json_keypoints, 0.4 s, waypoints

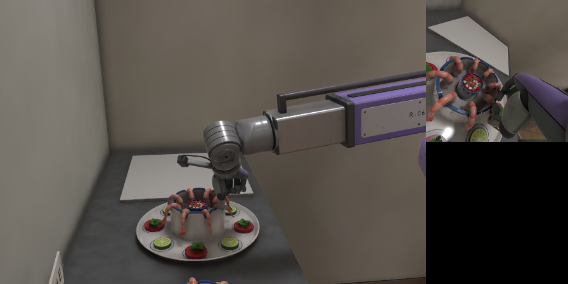R 612 164 85, 0 0 -100, 9 -100 0, 0, tips 18 35 105, 19 59 104, 7 33 74, -8 30 66, -18 30 59. Base. Camera 396 1002 532, 26 -91 -31, -96 -27 -1
{"arm": {"points": [612.4, 164.0, 204.5, 611.5, 174.2, 84.6, 613.3, 154.3, 84.5], "thumb": [18.0, 34.6, 104.5], "index": [18.9, 58.9, 104.2], "middle": [7.0, 32.9, 73.6], "ring": [-7.7, 29.6, 66.3], "little": [-17.7, 30.3, 58.6]}, "base": [0.0, 0.0, 0.000]}

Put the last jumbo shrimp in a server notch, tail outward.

{"arm": {"points": [612.3, 164.0, 204.6, 611.1, 178.4, 84.6, 613.6, 150.1, 84.6], "thumb": [18.0, 26.5, 104.6], "index": [17.7, 67.5, 105.4], "middle": [7.0, 35.0, 80.0], "ring": [-8.7, 29.6, 70.1], "little": [-17.9, 31.3, 68.0]}, "base": [0.3, 0.0, 0.000]}
